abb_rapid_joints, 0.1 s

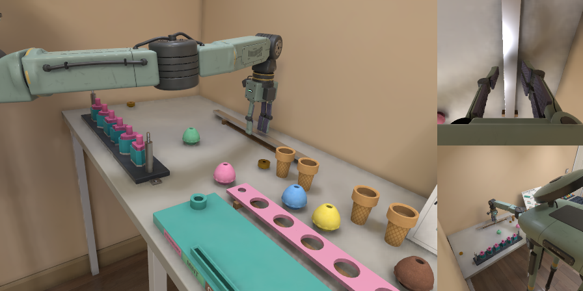R joints 29 95 -91 50 -85 93 -66, 901 -41 40, -1 0 -100, 100 -5 -1, 44. Torso joints 618. Base. Camera 265 -695 370, 55 73 -41, 81 -58 6
MoveAbsJ [28.9,95.0,-90.8,50.5,-85.2,93.2,-65.5], vmax, fine, tool0;
g_MoveTo 44.4;
Set_torso [618.0];
Set_base [0.0,0.0,0.0];

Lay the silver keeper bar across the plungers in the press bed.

MoveAbsJ [29.0,94.4,-91.1,50.8,-85.4,92.5,-65.4], vmax, fine, tool0;
Set_base [0.0,-0.2,0.0];
